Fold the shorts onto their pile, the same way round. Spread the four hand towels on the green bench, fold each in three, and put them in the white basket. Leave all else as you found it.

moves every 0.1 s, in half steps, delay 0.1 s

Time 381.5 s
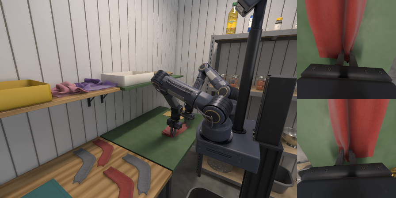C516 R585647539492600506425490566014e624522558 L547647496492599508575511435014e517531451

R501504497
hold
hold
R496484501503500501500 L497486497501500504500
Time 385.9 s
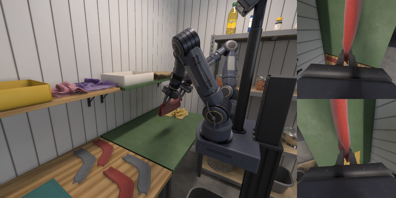C516 R562576527467591526428458556013e648482518 L527577481467591526572542444012e539486398

R456410464504498507500 L460410463506498506500
R456408464507498508500 L459408461506496506500
R457410466507498508500 L460410463507498508500
R457412466508498510500e481504513 L460410463506498511500
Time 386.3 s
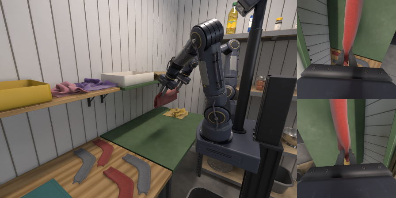C516 R552556519462588529429452552013e648481515 L518556472462588529571547448012e558480381

R454408465508498510500 L458408463508498512500
R457410466508500510500 L458410463508498512500
R454408465508500512500 L456408464508498512500
R455408467508498512500 L455408467508498512500
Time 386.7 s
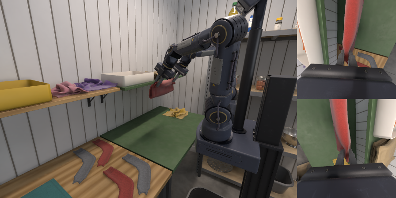C516 R543537511456584532432445549013e641482518 L509537465455583533567555451012e571479376

R452406472509498514500 L454406471508500512500
R451408481511498513500 L453408480509500514500
R449406492511500515500 L450406489509498514500
R444408504511500515500 L444406502509498514500
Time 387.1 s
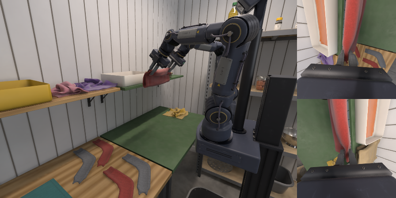C516 R534520507449578536436438546013e633483519 L500520460450578537563563454012e575479375

R441414514509500514500 L441414512509500514500
R434422522509500514500 L434420524511500515500
R427432533511500515500 L427432533511500515500
R422454545511500515500e439518501 L422456545511500513500
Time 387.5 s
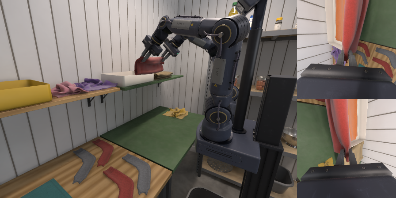C516 R521502509443571541443429541013e621484518 L487502462442570542557571459012e567480377

R417474555509500514500 L417474555509500514500
R417492560508500512500 L417492560508500512500e412520540
R417500562508500510500 L417498562508500510500
R417504560507500508500 L419504559507498508500
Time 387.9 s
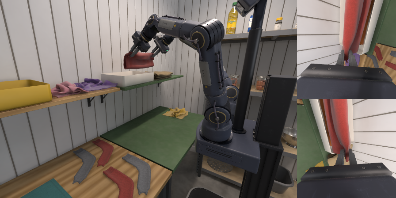C516 R503496520437563545449422537013e608488518 L470496473437563546551578463012e549482385

R419506561505498509500 L419506561505500509500
R417510562505498509500 L419510561506500511500
R417514562506500511500 L419514559506500511500
R422528556508500510500 L424526557507500508500
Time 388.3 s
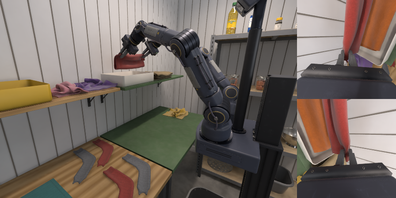C516 R485498532434558547452419534013e595495517 L452498486434558548547581466012e534489397

R431538551507500508500 L431538551507500508500
R450542540504500507500e458544506 L450542538505500509500
R468538524504500507500 L470536523
R489522512 L491522510
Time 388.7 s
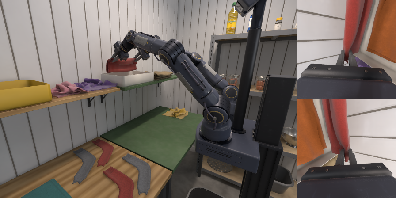C516 R470505543431553549456415531013e583504516 L437505496431553550543585469012e524496408

hold
L504498499501500502500
hold
R502500499
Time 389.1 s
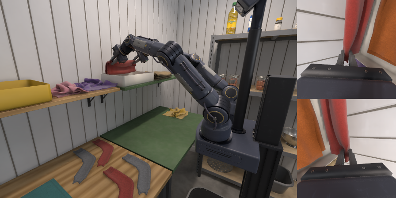C516 R469508544430551550458414530013e583506518 L435508498431552550542586470012e523497408

hold
hold
L507496502
R506498500
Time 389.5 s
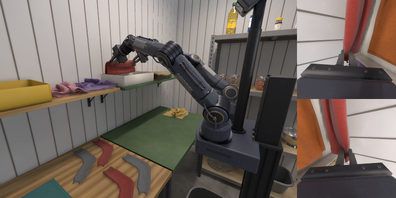C516 R468508544430551550458414530013e583506517 L435508498430552550542586470012e523497408

L507496502
hold
hold
hold
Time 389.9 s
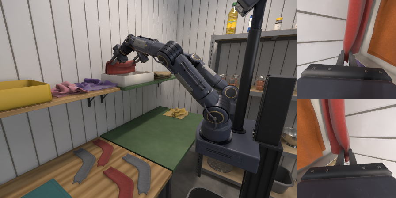C516 R469508544430551550458414530013e583506518 L436508498430552550542586470012e524497409

hold
R499506504500500500500 L499504503
R494514508497500499500 L494514506500500500500
R491526510497500497500 L488528508499498498500
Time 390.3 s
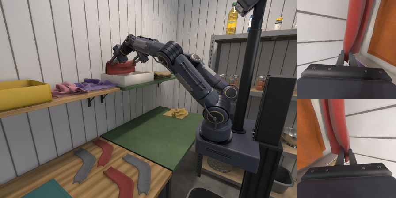C516 R468509545430551550458414530013e583506518 L435508498430552550542586470012e523497409

R492534507496500495500 L490536508496498495500
R503540501495500491500 L502540499492500490500
R516540492489500487500 L516540490489500487500
R528536482485500482500 L528536482488500483500
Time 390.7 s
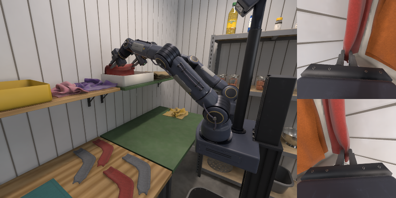C516 R466516546433556548454417533013e580509518 L433516499433556548546583468012e521500411

R535536480485500480500 L535534478487500479500
R537534477487500479500 L536532475485500480500
R537532477487500479500 L537532477485500480500
R538530475484500478500 L536532475484500478500
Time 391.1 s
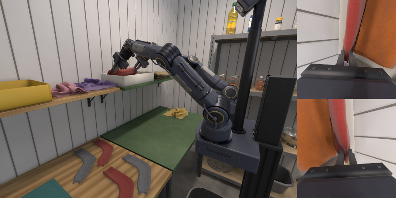C516 R472524542441569542444427540013e581509519 L439523495440568542556573461012e522499410

R538530475484500478500 L536532475484500478500e489510506
R536532475482500477500 L537532477483500476500
R536534475481500475500 L537532477481500475500
R532528481484500478500 L532526481484500478500
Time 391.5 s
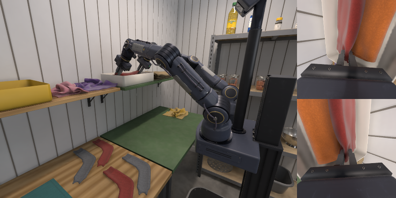C516 R479530537453581534434442547013e581509519 L446530490452581534566559453012e521500410

R523520486490500484500 L523518486489500485500
R514510491493500492500 L514508491493500492500
hold
R504498501499500498500 L504500501499500498500
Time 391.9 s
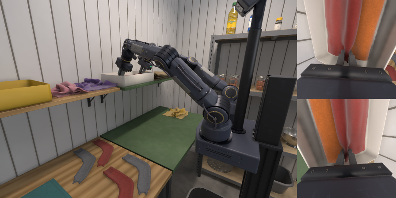C516 R483535534463589526428454552013e579511517 L450535487462589527572546449012e520501412

hold
hold
L504496499
hold
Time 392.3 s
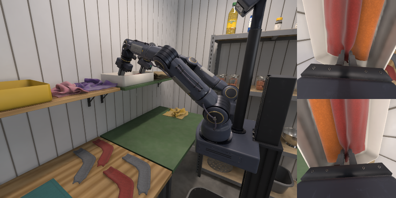C516 R483535534463589526427455552013e578511516 L450535487463589526573546449012e520501412

R504500501
R505502503
hold
hold
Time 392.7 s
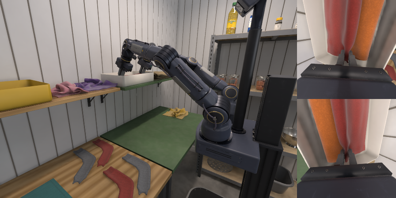C516 R483535534464589526427455552013e578511517 L450535487463589527573546449012e520501412

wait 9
R506498498500500500504 L504498499500500500505
R506496498500500500512 L504498499500500500513
R506494498 L504494499
R506492498501500502528 L504492499500500500522
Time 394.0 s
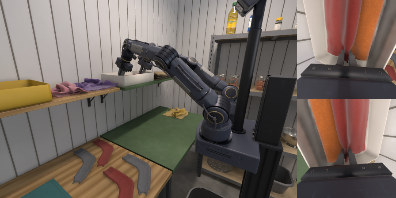C516 R484535534463589526427455552013e578511517 L450535487463589527573546449025e520501412

R506492498 L504492499
R506492498500500500526 L506494498498500501519
R505490496 L506492498
R505492496500498500511 L504492499500500500511
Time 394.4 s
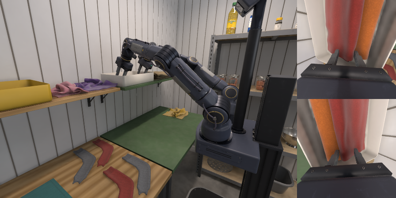C516 R484533534463589526427455552058e578510516 L450533487463589526573546448058e520501413

R506494498 L504494499
R504494501 L504496499
hold
hold
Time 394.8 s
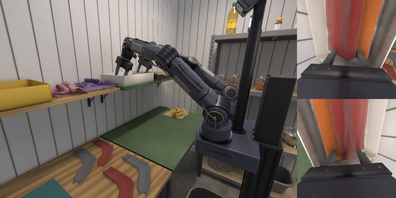C516 R484532534463589526427455551066e579510516 L451533487463589526573546449066e520501413

hold
L504498501
hold
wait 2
R503492501501502504505 L503492501501500502505
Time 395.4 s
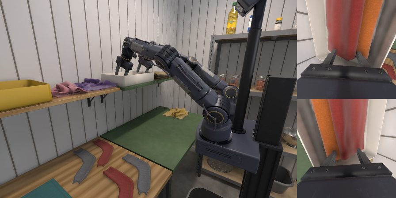C516 R484532534463589526427455551066e578510516 L451532487463589526573546449066e520501413

R499482503504502507514 L499482504504502505514
R496472506508500510500 L496470506508502510500
R494466506508500512518 L493464504508500512515
R496470506508500510500 L495468504508500510500
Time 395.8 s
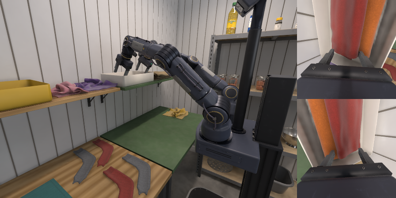C516 R483528534458586529430449550083e579509516 L449528488459586530570551450084e521500412

R497478505505500509500 L497476505505500509500
R499488503 L499488504
hold
L502498499
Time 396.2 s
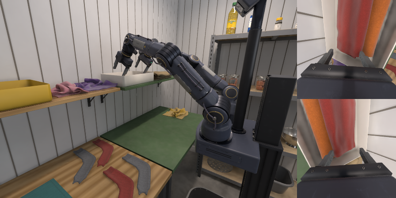C516 R482524535454583532433444548084e580507516 L449525489455583532568555451084e522499411

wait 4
R504498499
hold
hold
hold
R506498498 L506498498
R509498495e501502510 L509498495 B503500500
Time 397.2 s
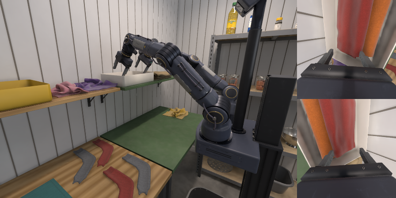C516 R482524535454583532433444548084e580507515 L448525489455583532568555451084e522499411

R515498493e509498514 L514498491 B506500500
R516500492e516494516 L516500490 B510500500
R521502489 L519500487 B512500500
R526498483 L524498483 B514500500
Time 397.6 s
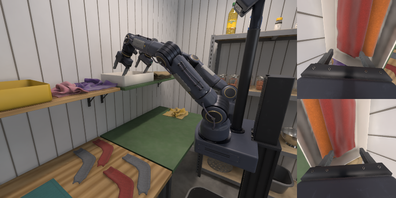C516 R482525535454583532433444548084e581507519 L448525488455583532568555451084e522497410

R528498482 L528498482 B514500500
R526496483 L528498482 B514500500
R526498483 L526496483 B514500500
R523500486 L523498486 B513500500
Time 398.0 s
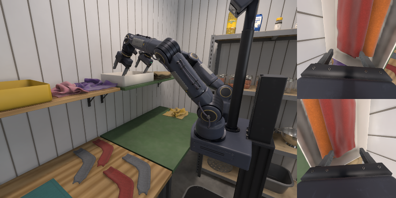C516 R482524535454583532433444548084e582503526 L448525488455583532567556451084e520494408

R520500489 L520498489 B511500500
R516498490 L516498490 B508500500
R514498491 L513498494 B506500500
L507498496
